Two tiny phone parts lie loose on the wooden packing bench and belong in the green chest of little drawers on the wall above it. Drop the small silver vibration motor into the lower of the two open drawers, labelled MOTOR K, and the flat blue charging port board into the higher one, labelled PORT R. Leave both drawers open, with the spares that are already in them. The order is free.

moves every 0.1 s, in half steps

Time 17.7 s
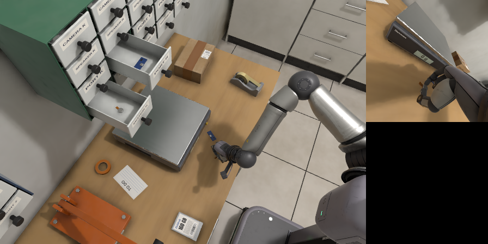C561 R538751350497600502443496582005t514526590i515549592m505538554r491535549e596662373

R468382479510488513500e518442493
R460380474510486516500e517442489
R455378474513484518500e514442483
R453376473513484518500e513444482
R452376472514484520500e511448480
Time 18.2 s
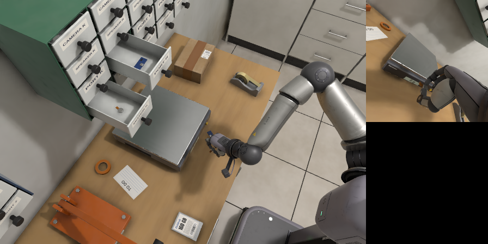C561 R529724345485598510435483574003t514527590i515547592m505538554r491535549e600649370

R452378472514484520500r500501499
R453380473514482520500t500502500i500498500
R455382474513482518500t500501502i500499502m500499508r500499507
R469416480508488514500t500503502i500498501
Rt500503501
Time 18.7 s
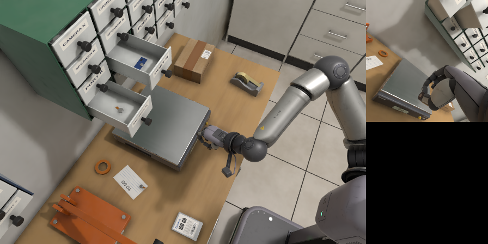C561 R519698340470594516430467563000t515531590i516544592m505536560r491534553e602639365

R496488496t500504500m500500503
Rt500501500
Rt500502499i500497499m500500499r500500499
Rt500496502i500498500m500498500r500499500
Rt500493503m499500502r500500502
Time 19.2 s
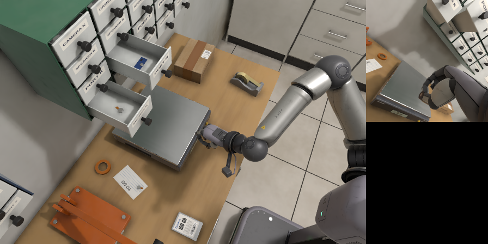C561 R518697340468593516430465563000t515532592i516543592m505535562r491534555e602638365

Rt500495503i500503502r500500502
Rt500493503i500503502m499500502r499500502
Rt500493503m500501502r499500502
R500498497t500493503i500503502m500501502
Rt500494502m500501502r499500502
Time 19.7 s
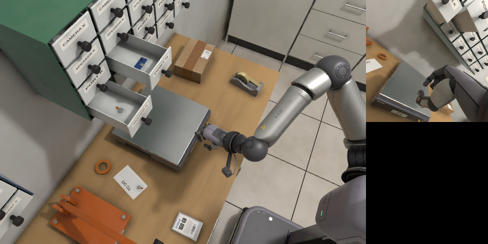C561 R518697340468593516431465563007t515521596i516546595m505536565r490534558e602639365

Rt500494502i500503501m500501502
Rt500495502i500503501m500501502r500500502
Rt500496502m500501502
Rt501496502i501503502m500501502r500500502
Rt501496501i501503501m500501502
Rt501495501i501503501m500501502r500501502
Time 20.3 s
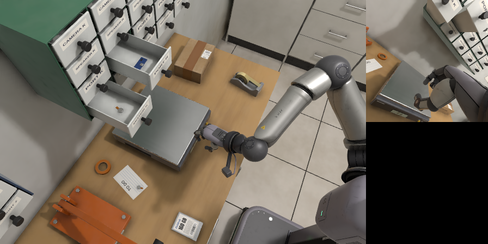C561 R518697340468593516431465563018t515514599i517551597m505538569r490534561e602638365

Rt501495501i501503501m500501502r500501502
Rt501496501i500503501m500501502
R492504494501498499500t501496501i500503501m500501502r500501502
R482510490501494499500t501496501i500503501m500501502r500501502
R462522482501488496500t501496501i500503501m500501502
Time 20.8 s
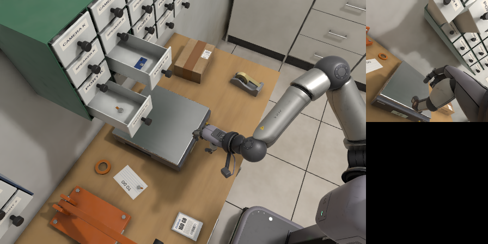C561 R517697339469594516430466562028t517507601i517556598m505539572r490535564e601639364

R442532473503482494500t501496501m500501502r500501502
R424542466503476492500t501496501m500501502r500501502
R411548462503472492500t501496501i500501501m500501502r500501502
R405552459503468492500t501496501m500501502r500501502
R404554457503468492500t501496500m500501502r500501502
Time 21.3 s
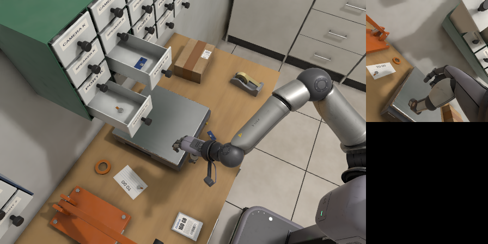C561 R500707333472595513418470548035t518502602i517558600m505541575r490536567e589645358

R404556457504468490500t501496500i500501501m500501502r500501502e435562455
R404556457504468490500t501496500m500501502r500501502
R404554457503468492500t501496500i500501501m500501502r500501502
R405552459503470492500t501496500i500501501m500501502r500501502
R415546463504474493500t501496500i500501501m500502502r500501502
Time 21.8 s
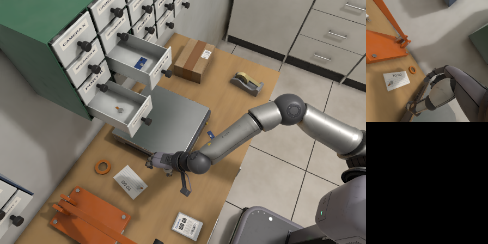C561 R479720323478597509406476526043t520496602i517560601m505542578r490538570e576660346

R427538466503476494500t501496500i500502501m500502502r500501502
R443528474501482496500t501496500m500502502r500501502
R460520483501486499500t501496499i500502500r500501502
R479512490t500496499i499502500m500502502r500501502
R492504494500496500500t501496499r500501502
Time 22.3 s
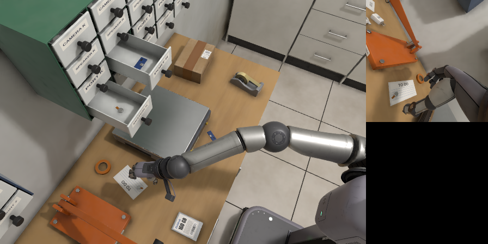C561 R467727318480598508403479512051t521490602i517562602m504545581r490539573e569673333

Rt501496499m500502502r500501502
R501498499500500500500t501496499m500502502r500501502
Rt501496499m500502502r500502502
Rt501496499m500502502
Rt500496499m500502502r500502502
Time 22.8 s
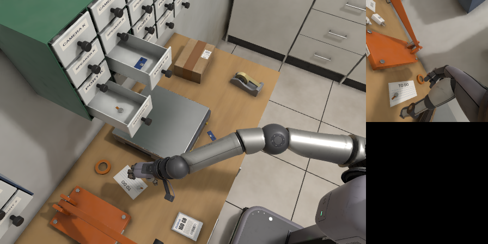C561 R466727318480598508403479512059t523484601i517563602m504548584r490541576e569674332

Rt500496498m500502502
Rt500496498m500502502r500502502
Rt500496498m500502502r500502502
Rt500496498m500502502
Rm500502502r500502502
Rt501497499m500502502
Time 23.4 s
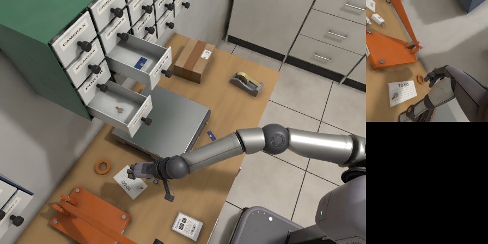C561 R466727318480598508403479512068t522477597i517563602m504552588r490545579e569674332

Rm500502502r500502502
Rm500502502r500502502
R503502497t517494493i500503502m499512506r500510507
R503512497t517494493m499512506r500510507
R503520497t517496493i500503502m499513505r500511506
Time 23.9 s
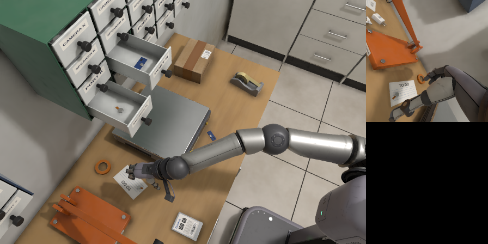C561 R467728318480598508403479512078t538474593i517566604m504563595r490554587e569674332

R501524499t516499493i500504501m500511504r500509505
R501522499t515501494i500505502m500508503r500507504
Rt513501494i500505501m500506503r500505504
Rt512502494i500505501m500505503r500504503
Rt512502494i501505501m500505503r500504503
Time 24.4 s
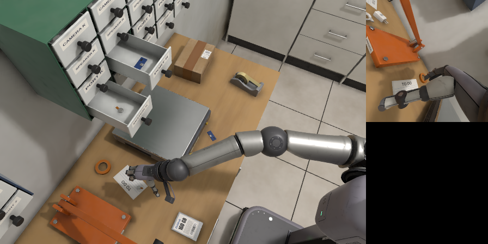C561 R466732318480598508403479512081t559475584i517573606m503575600r490564593e569677331

Rt510502494i500505501m500505503r500504503
Rt510502492i500505500m500505502r500504503
R503500500t514502487i500506499m500505502r500504503
R503510500t518505483i501506499m500505502r500504503e500516503
R500524500t518508481i500504500m500505502r500504502e500530503
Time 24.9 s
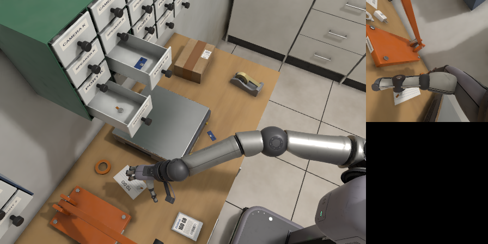C561 R467733318480598508403479512081t582482568i518582606m503584604r490571598e569677331

R501542499t514507482i500503500m500505501r500505502e500546500
R500556500t510505484i500504499m500505501r500505502e500552497
R501560499t506504489i500505499r500504502e500556497
R501556499t506505489i500505499r500504502e500556500
R501552499t505506487r500505501e500556500
